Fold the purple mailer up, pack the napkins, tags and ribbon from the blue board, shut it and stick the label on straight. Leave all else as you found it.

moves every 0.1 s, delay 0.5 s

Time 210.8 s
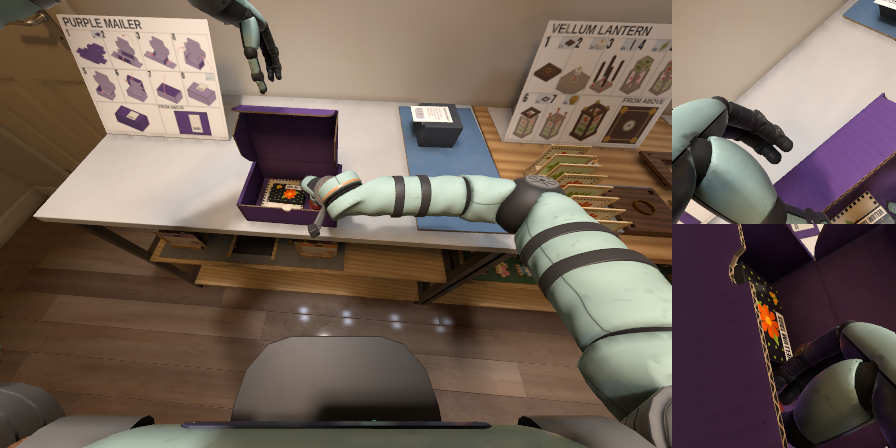C559 R489615340502597526436482574015t512526604i518553605m504554605e577570303 L474551357517596475489477403052t512493605i518428605m504429605e410520298 E500549

L499516482503500500500
L498512478506500500500t501499499
L498511478508500499500
L499507486505500499500t501498499
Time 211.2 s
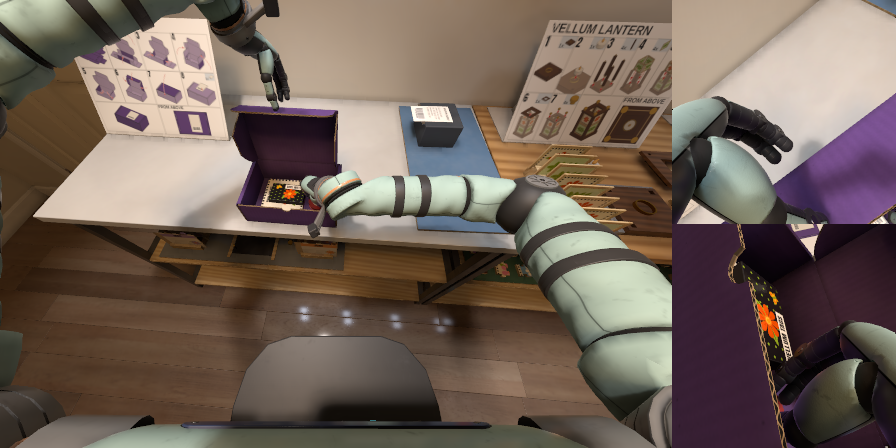C559 R489614339502597526436482574015t512526604i518553605m504554605e577570302 L474565361518594471491472404052t512493605i518428605m504429605e410528300 E500549

hold
L501501500500500500500
Lt499500501
hold
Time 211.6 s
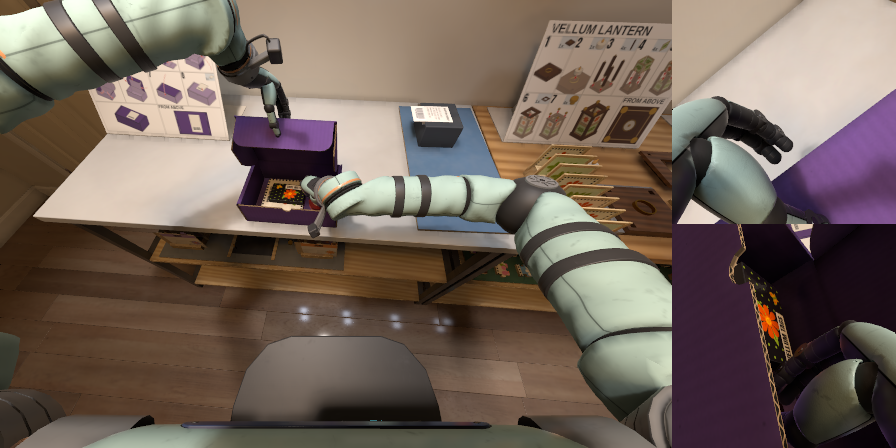C559 R489615340502597526436482574015t512526604i518553605m504554605e577570303 L474573353519596478492479403053t513494604i518428605m504429605e402530296 E500549

R502507500501500501500
R501498498505499504500
R500487495510498507500
R500482493512498507500
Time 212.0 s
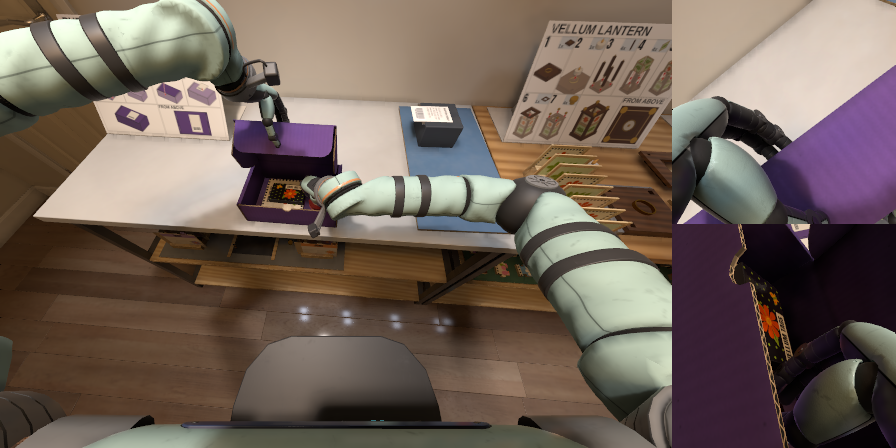C559 R489615340502597526436482574015t512526604i518553605m504554605e577570303 L474574351519596481492482402051t513492604i518428605m504429605e401530295 E500549

R500482491511498505500t499504500 Lt499499500
R500484490510498504500t498509499e506503497
R500484489509499504500t498510498e505502497
R501480485506499503500
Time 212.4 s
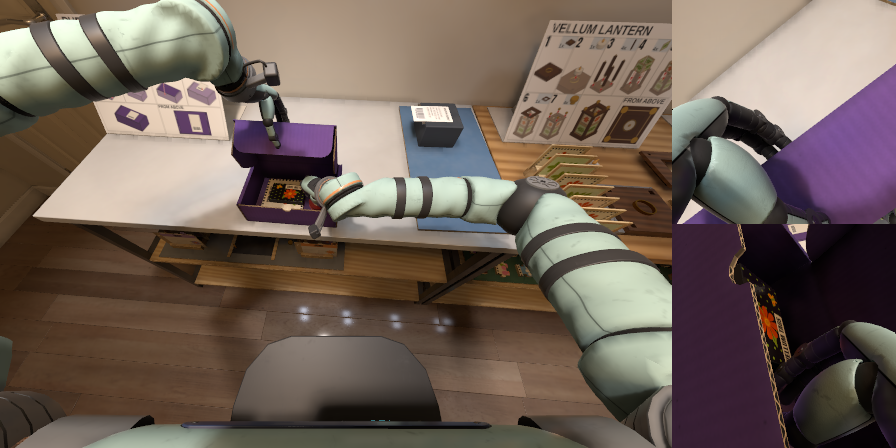C559 R488613339499595531435476572021t514519606i518553605m504554605e579571301 L474574350519596481491482402052t513493605i518428605m504429605e401530294 E500549

R505476480502501502500
R516481479500509505500
R527488481499517510500e510523485
R532491483499521512500e510529480
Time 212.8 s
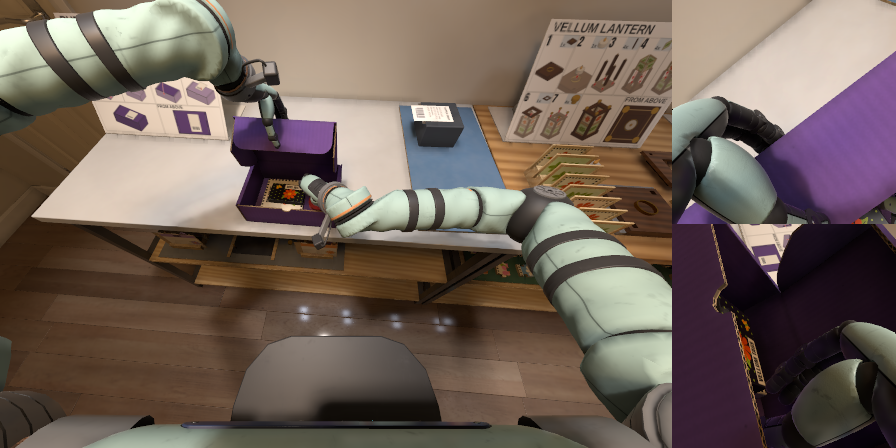C559 R488606336491589545436460565021t514520606i518553605m504554605e582573299 L474574350519596481492482402052t513493605i518428605m504428605e400530294 E500549

R533492486501522512500e507532477 L500501498502500500500
R534493497505521510500e510525478 L498507489507500500500t499499500
R537495508509520507500e514515481 L497514480513500499500m500501500
R538496516511519504500e517507485 L497518477516500499500
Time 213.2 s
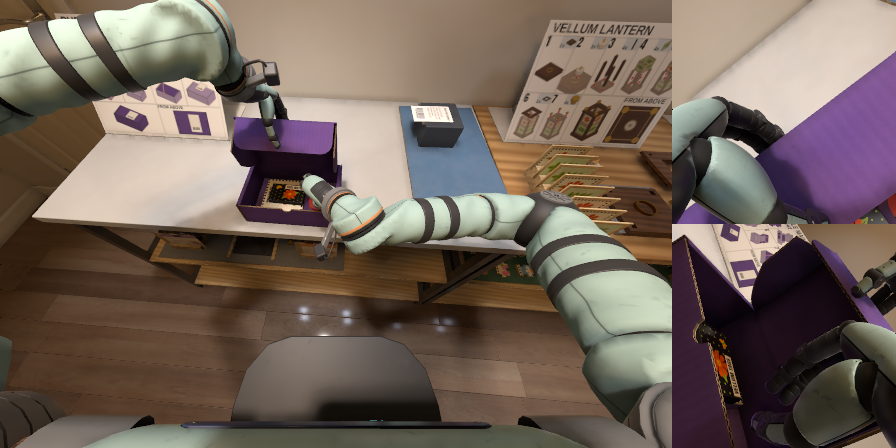C559 R491598329489586549441455567016t513525604i518553605m504554605e584576297 L474574350519596481492482402052t513493605i518428605m504428605e401530294 E500549

R538496520512518503500e517504488 L498521477517500499500
R539496523513518503500e516502489 L499524479517501498500t498499500m499502500
R536497522513516503500e513502490 L499523482515501498500
R522498513508510502500e507501494 L500514489509500499500
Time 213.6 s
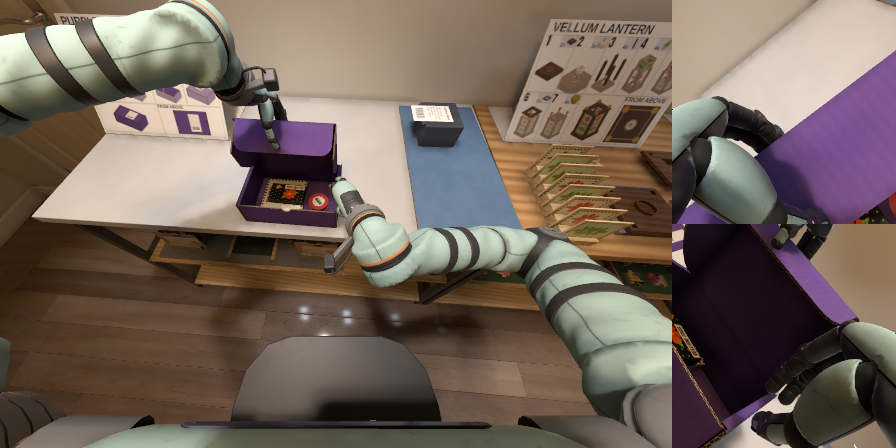C559 R507594325490582556477443579016t513525604i518553605m504554605e591589286 L473576348520597488492489401052t513493605i518428605m504428605e396531291 E500549

L500506495t500496500i500502500m500502500
Lt501491500i500504500m500503500
hold
hold
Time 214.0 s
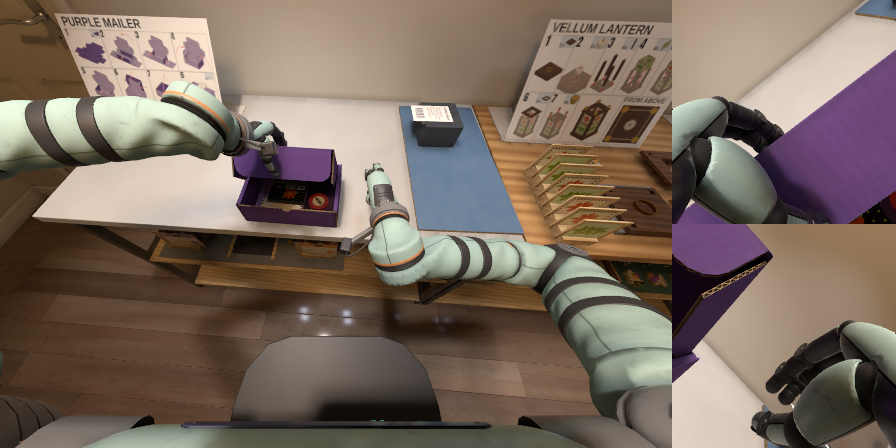C559 R523592333501572569498431572016t513525604i518553605m504554605e596590282 L472584341521597510492512401054t513494605i518428605m504427605e390537287 E500549

Lt500494500
R501499499 Li499504500m500503500
hold
R501499499
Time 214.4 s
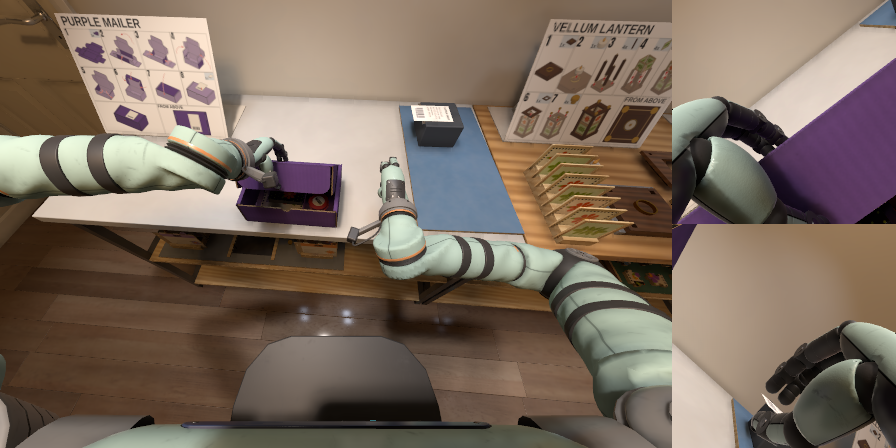C559 R528591337506567574506426567016t513525604i518553605m504554605e598590280 L472587338522596518492521403054t513494605i518429605m503427605e389541286 E500549

Lt500496500i500502500m500502500
Lt500497500
hold
R504498504501502500500t500494500i500507500m500506500 L500505497503500499500t500498500
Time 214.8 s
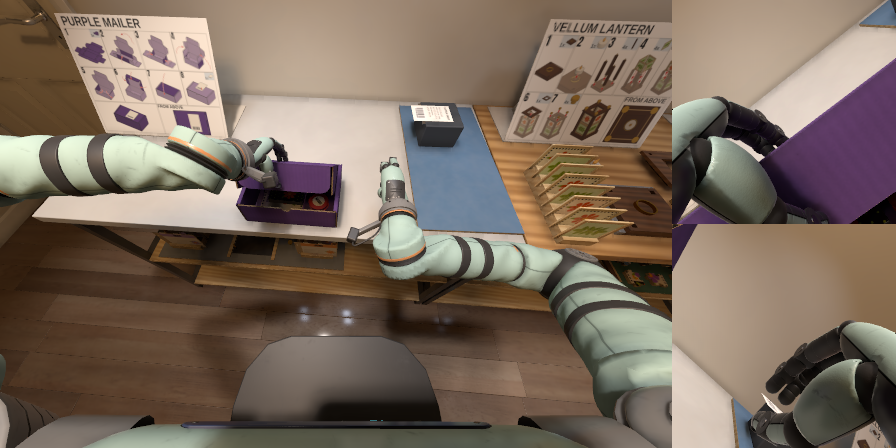C559 R529592337506567574506426567016t513525604i518553605m504554605e598590280 L472587338522596518492521403052t513493605i518429605m503427605e389541286 E500549

R511498513503506499500t500493500i500508500m500508500 L499514493510500499500
R515498519504508499500 L499520490514500499500t501496500
R516498521504508499500e501494504 L499523490515500499500t500495500
R517497521504508499500m500501500 L500518491508500499500t500494500
R517497521504508498500 L500508494494500500500
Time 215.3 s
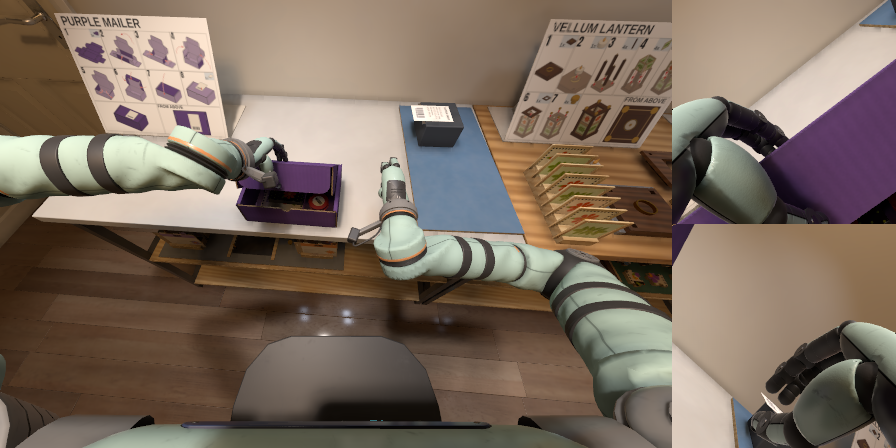C559 R530591338507567574507426566018t513524604i518554605m504555605e599590280 L472588338523595520492523403052t513493605i518429605m503427605e388542285 E500549

R517498521504509498500 L500502496484500501500m500504500
R518498521504509499500 L500499496481500502500m500505500
R517497520504508499500e497495506 L500500496480500502500t500494500i500502500m500505500e506478508
R516497520503508499500e497494507 L501502497480500501500t500494500i500503500
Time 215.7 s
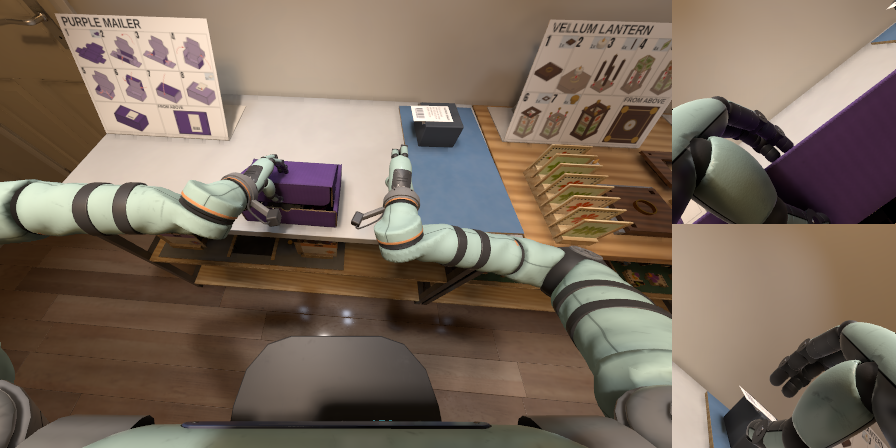C559 R537591347517562576513422561031t513518604i518561605m504561605e599588281 L472596334524589538492540409053t513494605i518430605m503426605e387553283 E500549

R516497520503508499500e495496507 L500504498482500501500m500506500
R516498520504508499500e494497507 L500508498483500502500t500497500i500501500
R517497520504508499500 L500508499487500501500t500501500i500498500m500502500
R517497521504508499500 L500505499493500500500t500506500i500495500m500498501
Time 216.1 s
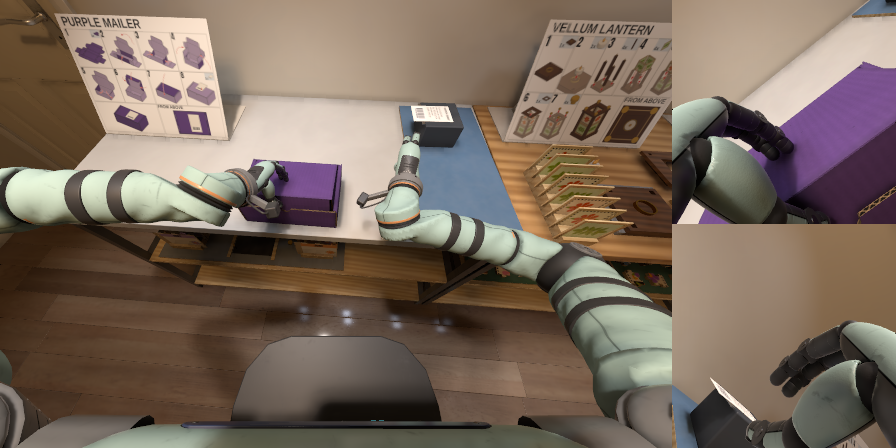C559 R545590357529557577519418554031t513518604i518561605m504561605e598587283 L471597332522597513492515402050t513491605i518431605m504426605e388546285 E500549

R513497515503506499500 Li500496500
L500502498
Lm499497502
R500499499 L500499499500500500500
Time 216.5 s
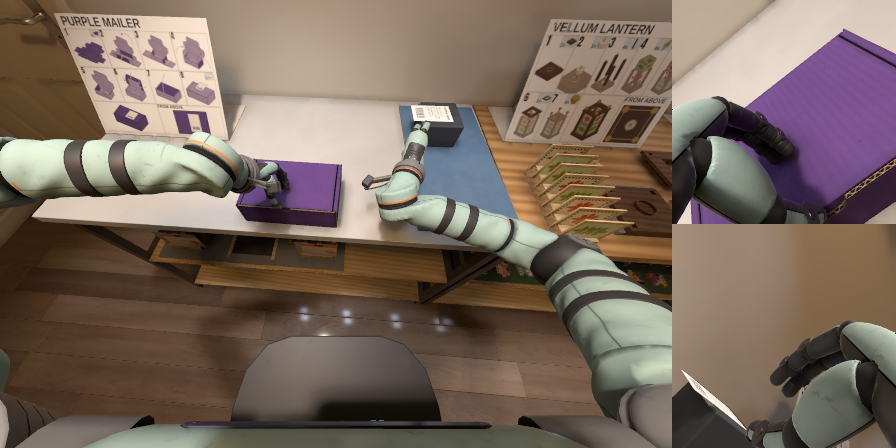C559 R553590366539552575524415547031t513518604i518561605m504561605e596585285 L471600331520597490491491401043t513488605i518433605m504431605e391542287 E500549

Lm499496502
hold
hold
hold
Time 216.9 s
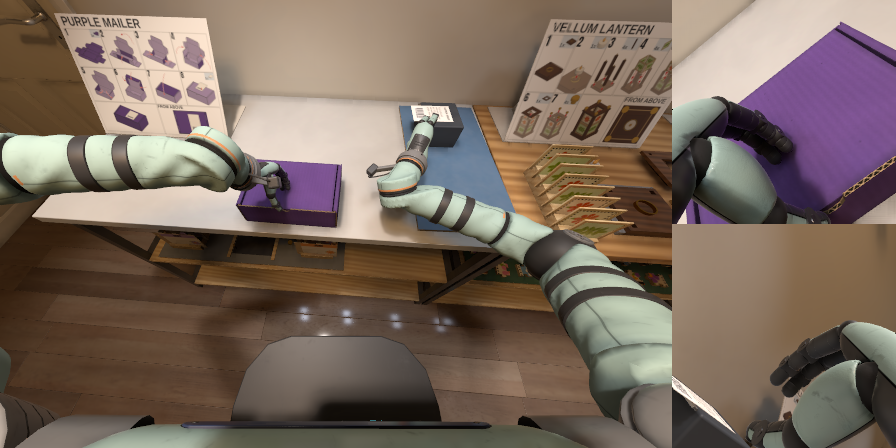C559 R556589370544550575526413543031t513518604i518561605m504561605e594585287 L471600331520597488491490401051t513493605i518429605m504430604e391542288 E500549

R500498500500501500500 L500502499m499496501
R499498500 L500501499
L499485499m499495501
L499468499
R501498499 L500473499m501500500
L501488498m501503499
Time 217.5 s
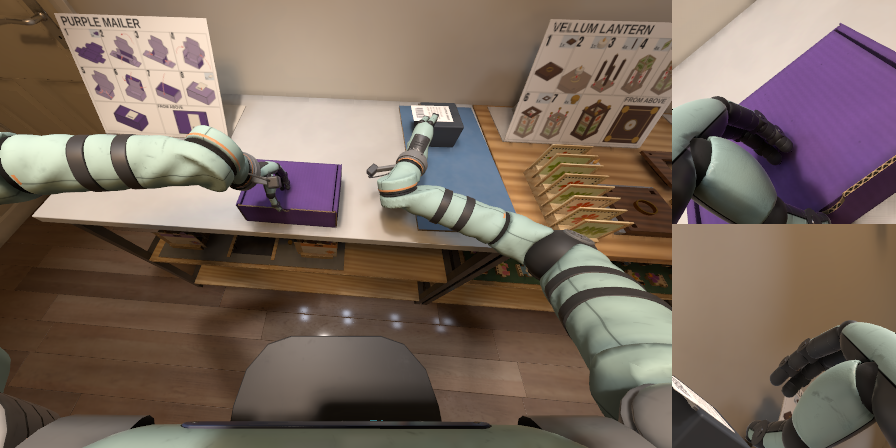C559 R556589371544550574526414543031t513518604i518561605m504561605e594585287 L471600331520597488491490401051t513493605i518429605m503430605e391541288 E500549

hold
hold
hold
hold
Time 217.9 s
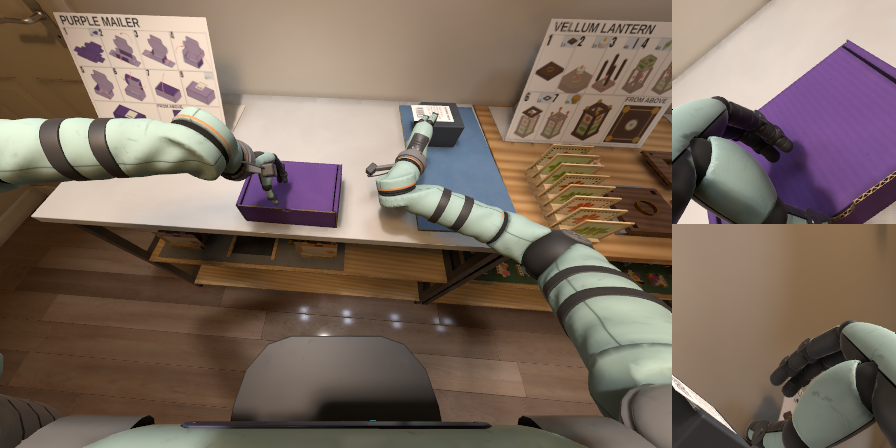C559 R556589370545550574526414543031t513518604i518561605m504561605e594585287 L471592330520597488491490401054t513493605i518429605m503425606e390536286 E500549

hold
L500498498
hold
R500498499
L500499499
hold
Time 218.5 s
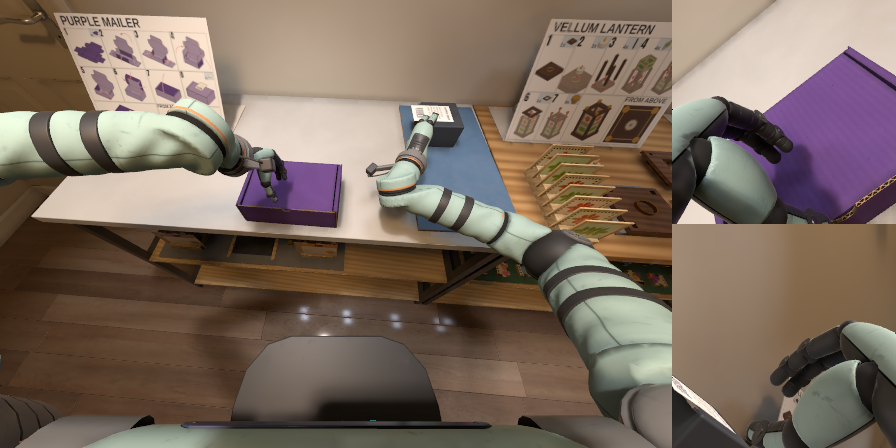C559 R556589371545550574526414543031t513518604i518561605m504561605e594585287 L471591330520597488491489401052t513493605i518429605m503428605e390536286 E500549

B503497505
B513489517
R502500500 B523480532
B529476540
B528477537
R500498499 B519484525
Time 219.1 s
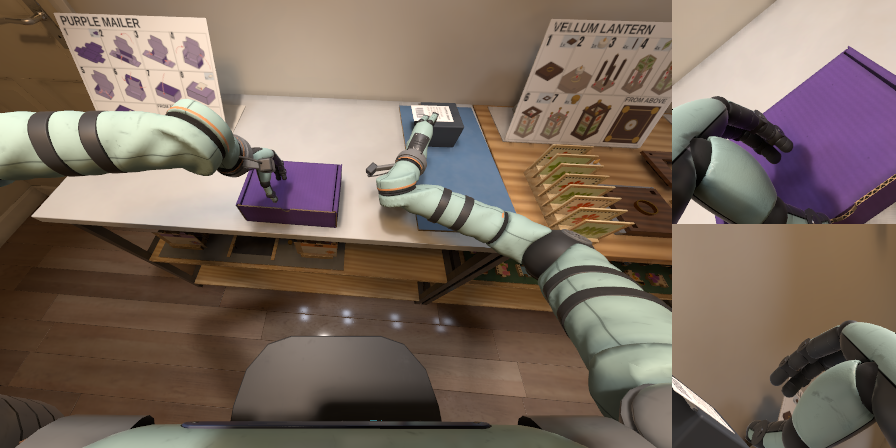C559 R556589371545550574526413543031t513518604i518561605m504561605e594585288 L471591330520597488491489401052t513493605i518429605m503428605e390536286 E500549

hold
hold
hold
hold
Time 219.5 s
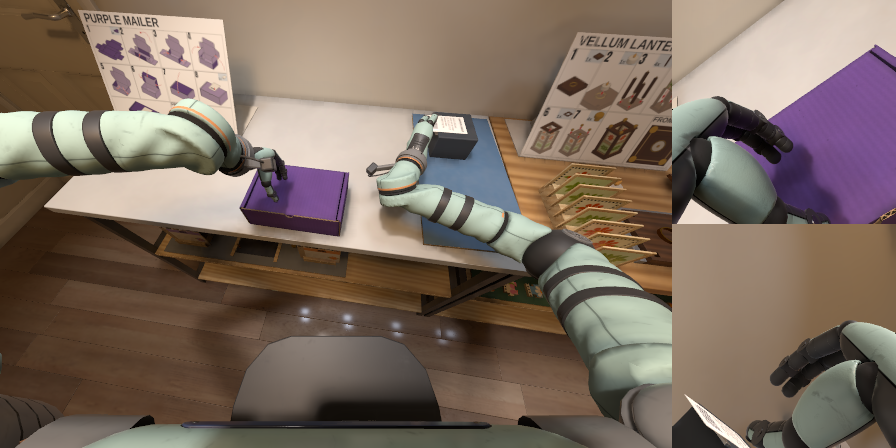C559 R556590371545550574526414543031t513518604i518561605m504561605e594585289 L471591331520597488491489401052t513493605i518429605m503428605e390536287 E500549

hold
hold
hold
hold
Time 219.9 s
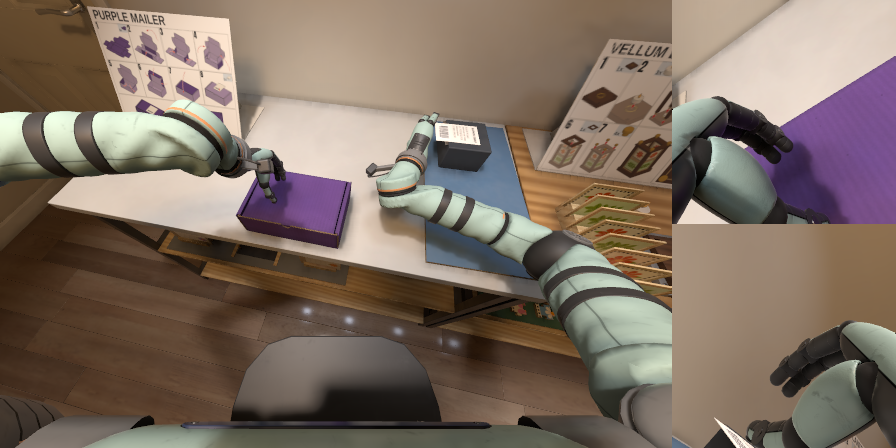C559 R556588370545550574526413543031t513518604i518561605m504561605e594585287 L471590330520597488491490401052t513493605i518429605m503428605e390536286 E500549

hold
hold
R504507510501509500500
R508514520501519499500
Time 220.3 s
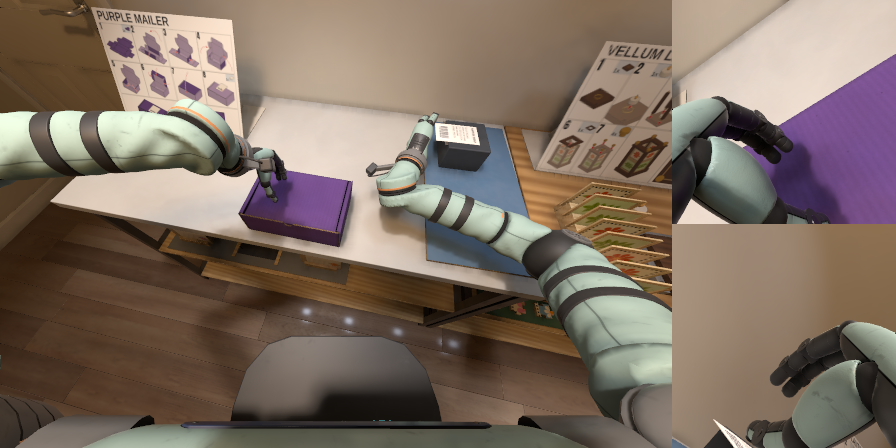C559 R556589370544550574526414543031t513518604i518561605m504561605e593585286 L471591330520597488491489401052t513493605i518429605m503428605e390536286 E500549

R509516522501522499500
R509516521502521499500
R517515519501516499500
R525513516500511499500
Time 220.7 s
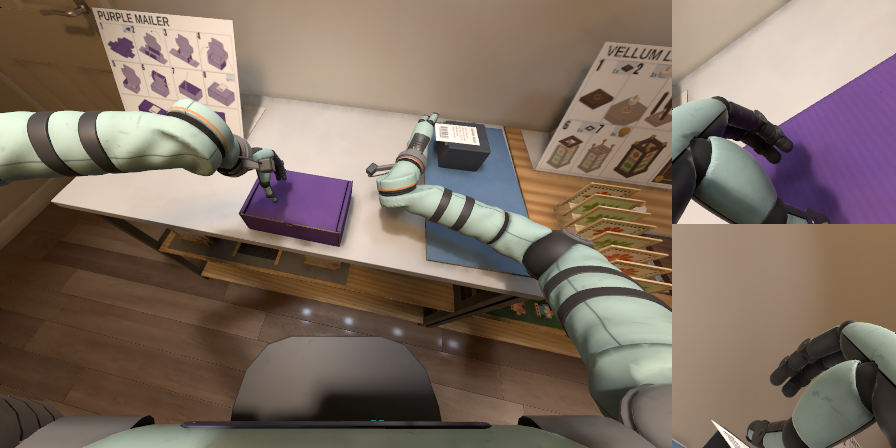C559 R557589371546550573527413542031t513518604i518561605m504561605e591587288 L471591330520597488491490401052t513493605i518429605m503428605e390536287 E500549

R527507512e495489508
R524501508e505490506
R514498504e504495503
R505498500e500498502
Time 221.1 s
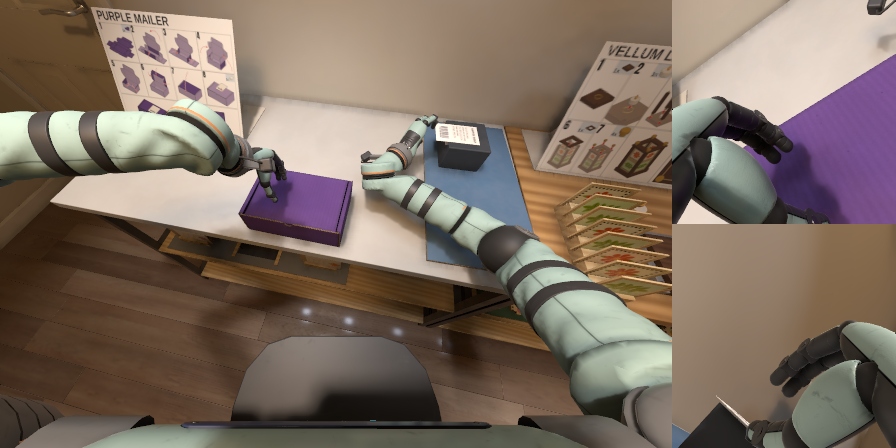C559 R562597381568548556537412530031t513518604i518561605m504561605e572588292 L471591330520597488491489401052t513493605i518429605m503428605e390536286 E500549

Re498499502
hold
Rt500502500i500497500m500497500
Rt500505500i500495500m500495500
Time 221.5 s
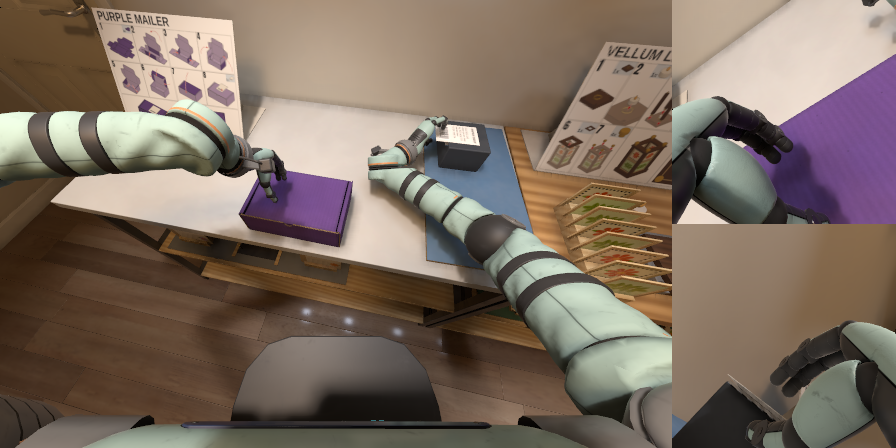C559 R572600386572547551538412528031t513518604i518561605m504561605e572585295 L471591330520597488491489401052t513493605i518429605m503428605e390536286 E500549

Ri500495500m500495500
Ri500494500m500495500
Rt500503500i500494500m500495500
Rt500503500i500494500m500495500
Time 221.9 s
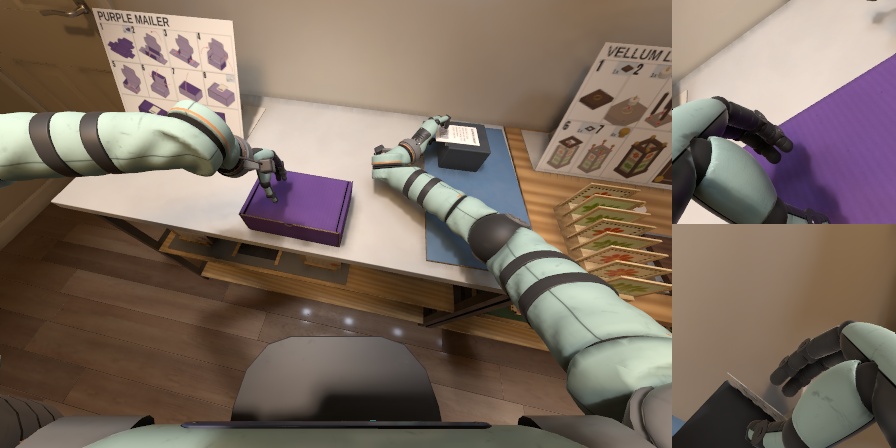C559 R573600386572547552538412528030t513518604i518561605m504561605e573585295 L471591330520597488491489401052t513493605i518429605m503428605e390536286 E500549

Rt500503500i500494500m500495500
Rt500504500i500494500m500495500
Ri500494500m500495500
Rt499504500i500494500m500495500
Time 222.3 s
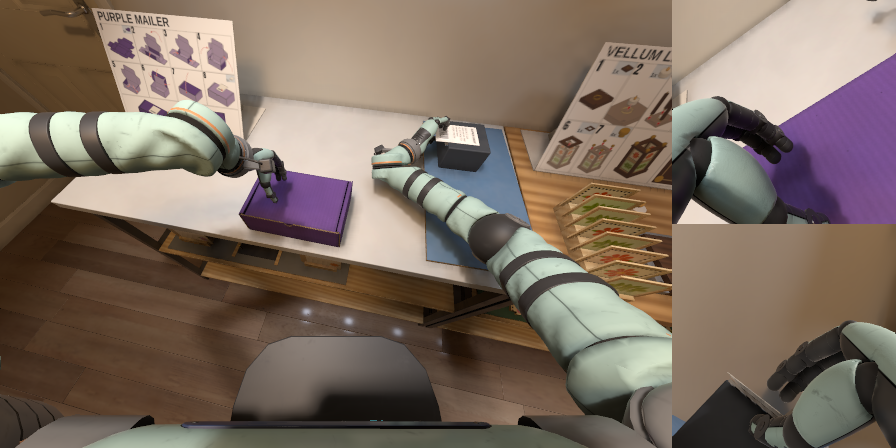C559 R573600386572547552538412528019t513523604i518554606m504555605e573585295 L471591330520597488491489401052t513493605i518429605m503428605e390536286 E500549

Rt499504500i500495499m500495500
Rt500504500i500496499m500495500
Rt500504500m500496500
Rt500502500i500499500m500499500
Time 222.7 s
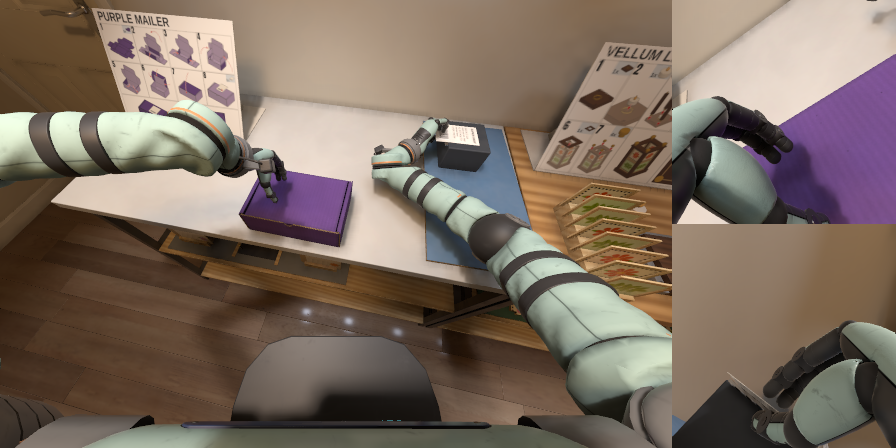C559 R573600386572547552538412528009t513526604i518547606m504549605e573585295 L471591330520597488491489401052t513493605i518429605m503428605e390536286 E500549

Rt501506498i499495498m500498498
Rt501512495i499491496m500496497
Rt502516494i499488495m500495497
hold
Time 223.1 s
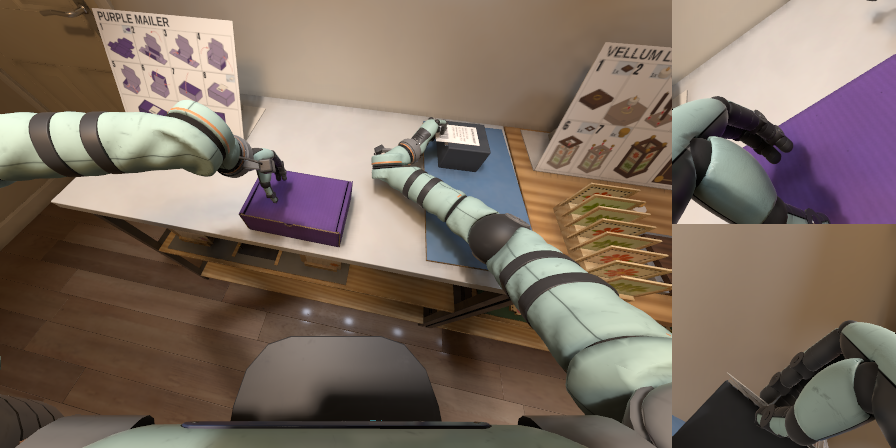C559 R573600386572547552538412528002t513530604i518543606m504544606e573585295 L471591330520597488491489401052t513493605i518429605m503428605e390536286 E500549

Rm500495497
hold
hold
R501489499m501495498 L497497501501509501500
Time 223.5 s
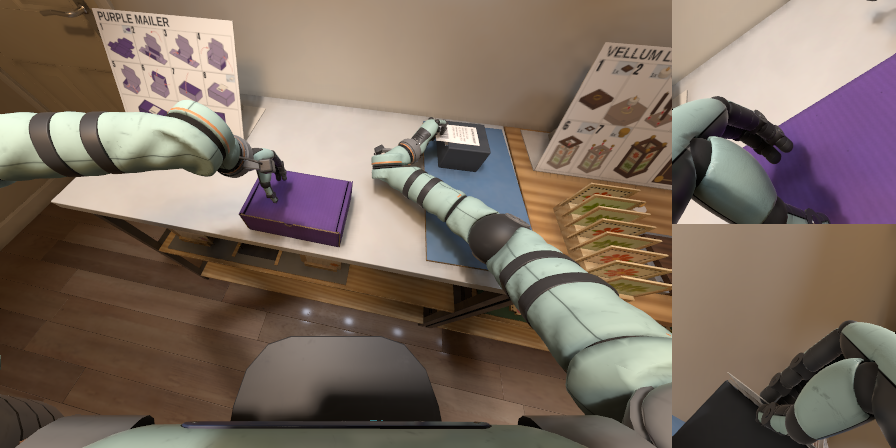C559 R573600386572547552538412528000t513531604i518543605m503544605e573585295 L471591330520597488491489401052t513493605i518429605m503428605e390536286 E500549

R502476498t500514495 L494496502502518502500
R501464494500498500500 L493496503503521502500
R496458488501495500500 L493496503503521502500
R486466476501488500500e531498492 L494496503503521502500
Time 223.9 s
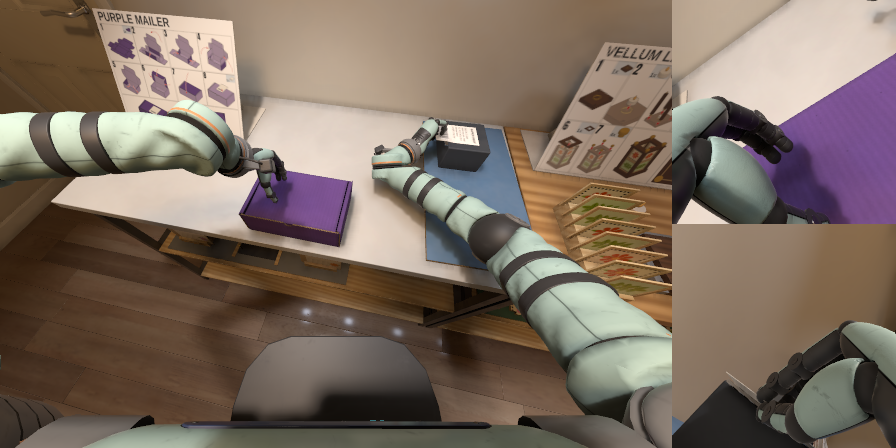C559 R573600386572547552538412528000t514532604i520541605m503543604e573585295 L471591330520597488491489401052t513493605i518429605m503428605e390536287 E500549

R477480464500482500500e536503485 L494495504503521502500
R473490458500479499500e534505481 L494496505503520502500
R471494457501478499500e530503481 L494496505503520502500
R470497457500477500500e527500483 L494496505502521502500
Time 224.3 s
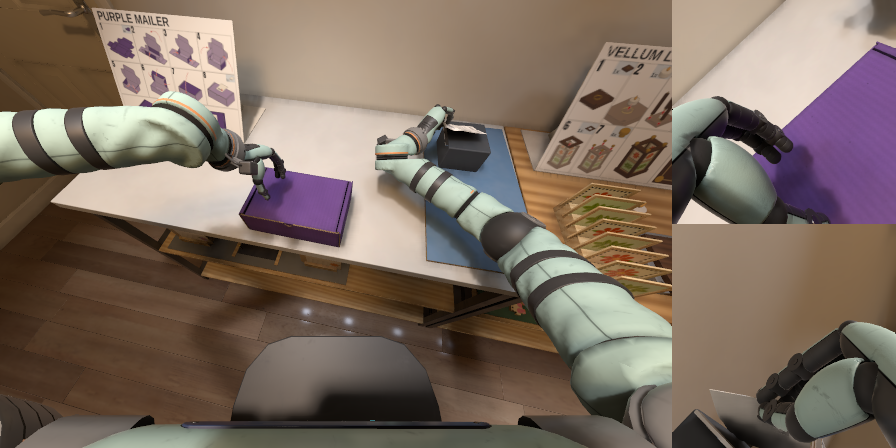C559 R572587384569547555537412529000t513533604i520540605m504543605e581583294 L468590332513598486463492408052t513493605i518429605m503428605e387536283 E500549

R471497458500477500500e524496486 L494496506502521502500
R471497459500478500500e521493488 L495496506503521502500
R471497459500478500500e518491490 L495496506503521503500
R470497459500477500500t502512495i496490495e517490492 L495495506503521503500
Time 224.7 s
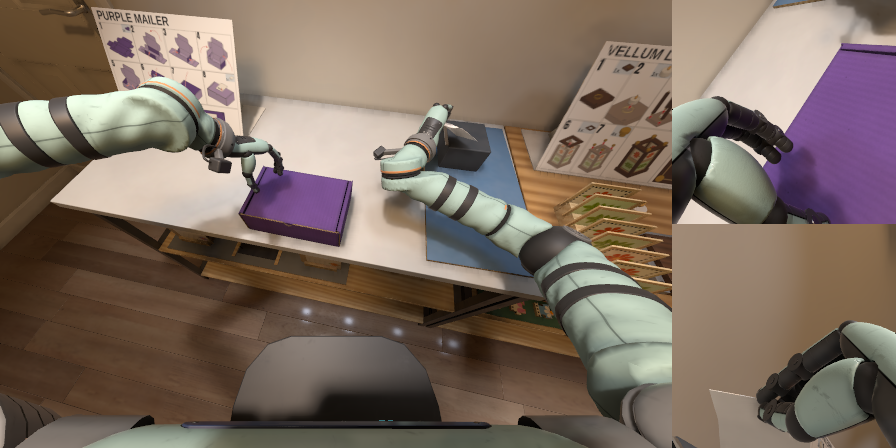C559 R560581367549547573526412539000t513533604i520540605m504543605e596585286 L465589334506599488436494423052t513493605i518429605m503428605e385537281 E500549

R469497461500477501500e513490496 L496495506503521502500
R464499471501478502500e502492503 L496496507503521502500
R458500480501480504500i501491496e493495510 L496496507503521503500
R455502481501482506500e486502511 L497495507503521503500
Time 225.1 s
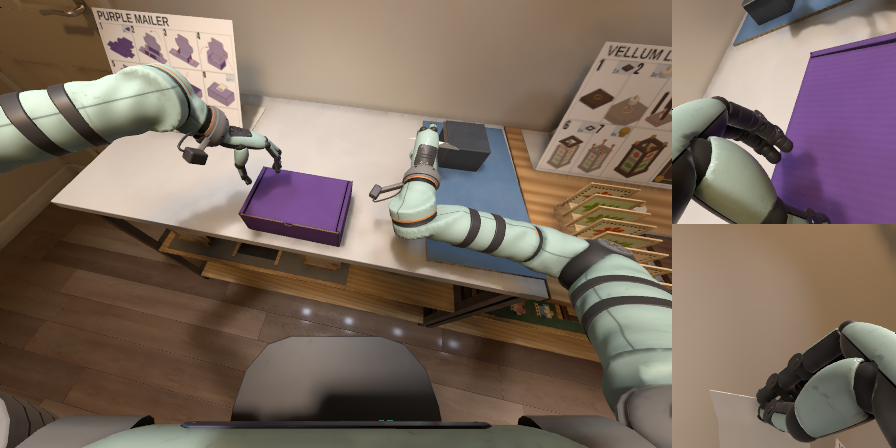C559 R546580350521547586511412546000t513533604i520540605m504543605e606582280 L462588338499600490415494448052t513493605i518429605m503428605e387539283 E500549

R456504478502483508500e482509509 L497495507502519502500
R456505479502485510500e478514508 L498497503501511501500
R455506483501487511500e473516508 L500498500
R454506487502488511500e470514509
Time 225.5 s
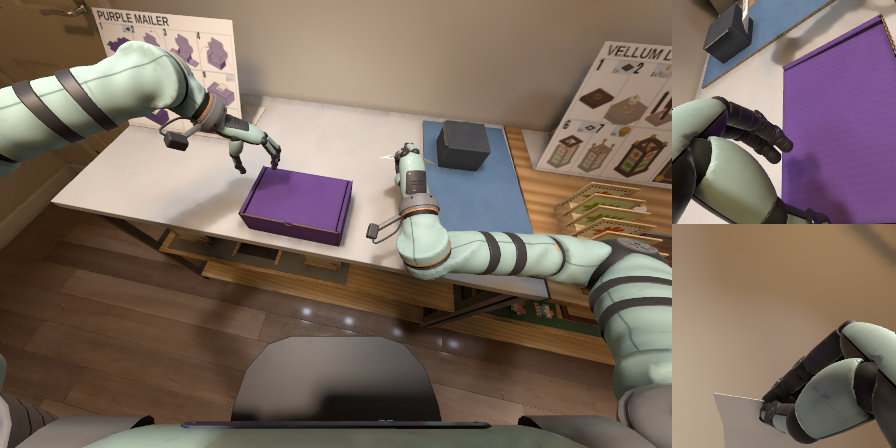C559 R528579336492546588499411547000t512533603i515541605m504542605e607580281 L460586341493600496403493478052t513493605i518429605m503428605e390541287 E500549

R452507490502488511500e468512510
R451507492501487511500e466510509
R455507493501488511500e468508508
R473503495501492507500e480504505
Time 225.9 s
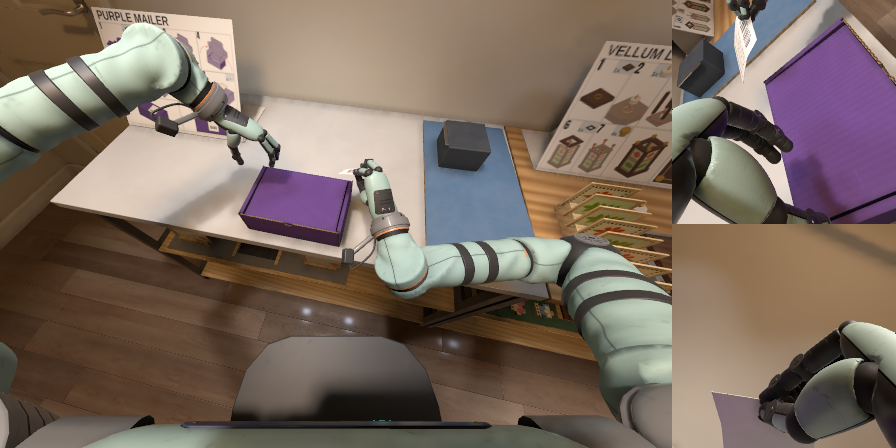C559 R508582328466541585502410544000t512533603i518541605m504542605e597586284 L459585343492600499400492496052t513493605i518429605m503428605e393542289 E500549

R491500497
hold
hold
hold
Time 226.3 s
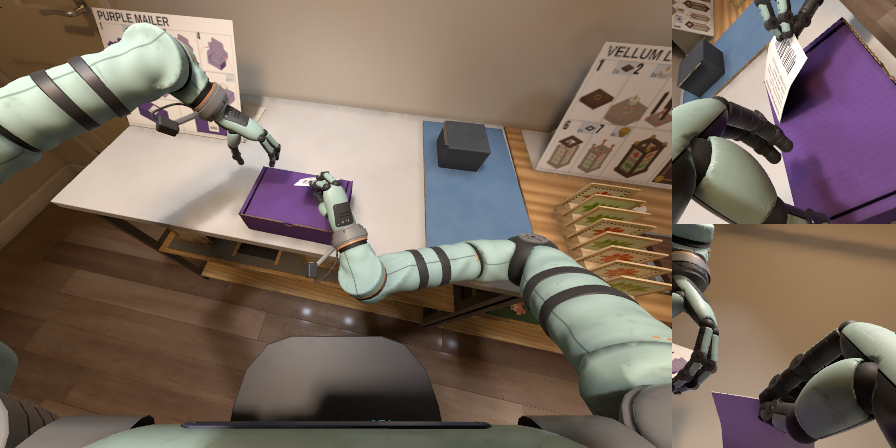C559 R487585325446532578509410543000t513533603i518541605m504542605e582591288 L459585343491600499400491495052t513493605i518429605m503428605e393542289 E500549

L501499499500501500500
R501499500
R501499500
hold
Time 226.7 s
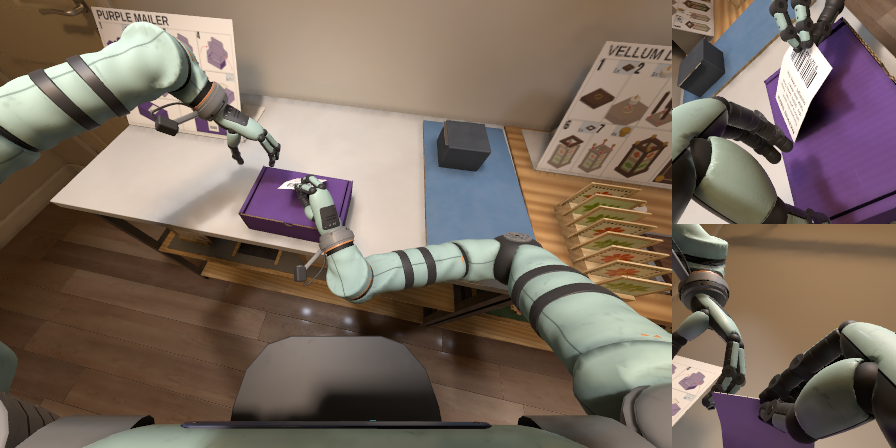C559 R484585324443531577510410543000t513533603i518541605m504542605e581591288 L459585343491600499400491495052t513493605i518429605m503428605e393542289 E500549

hold
R502501498505501503500 L500498498
R503504496509503505500
R503506495511503505500
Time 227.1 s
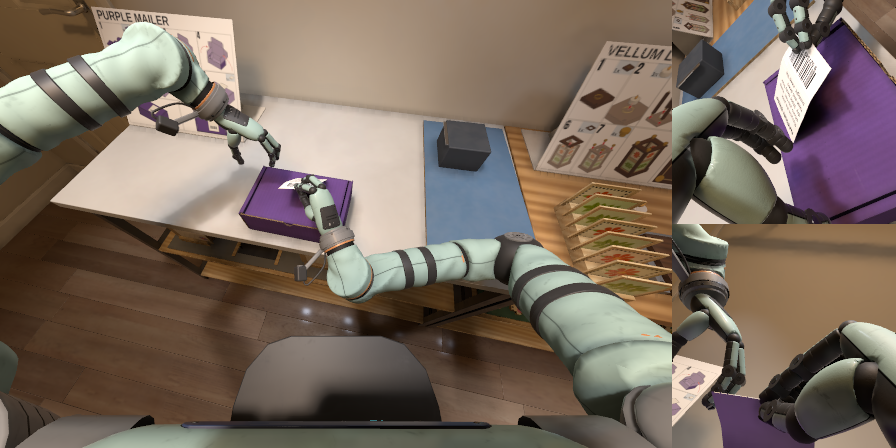C559 R484585324443531577510410543000t513533603i518541605m504542605e581591288 L459585343492600499400492496052t513493605i518429605m503428605e393542289 E500549

R503506495511502505500
R503503496506501504500
hold
hold
hold
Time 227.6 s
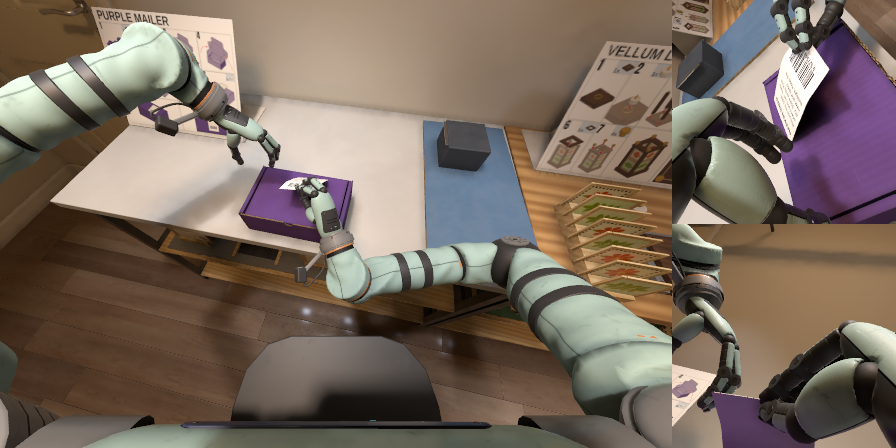C559 R485586323444521580515407534000t513533603i518541605m504542605e580595286 L459585343492600499400492496052t513493605i518429605m503428605e393542289 E500549

R500503498503501500500 L518503498500502500500
R500507497505502500500 L535507497500505500500
R501510495e496504497 L540511496501506501500
R500510493500500501500e497504497 L537514495501505500500
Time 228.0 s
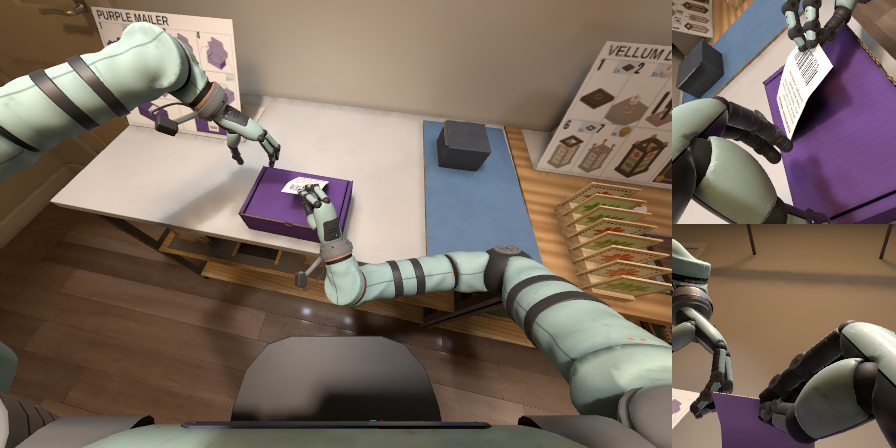C559 R486588323445512582519406527000t513533603i518541605m504542605e579596284 L459585343492600499400492496052t513493605i518429605m503428605e393542289 E500549

R499510493497500501500 L528521495
R499509494496500501500 L519528495
R499505496 L509524496
Ri499490495 L503514498
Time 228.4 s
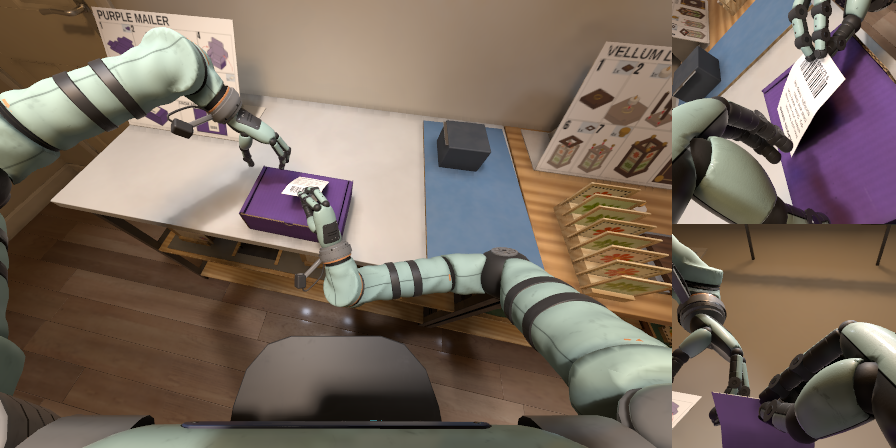C559 R486590322446509584520405523000t513533603i518541605m504542605e578598283 L466587343491600499400491500052t513493605i518429605m503428605e397543293 E500549

L501506499
hold
Li500498500
Lm500498501
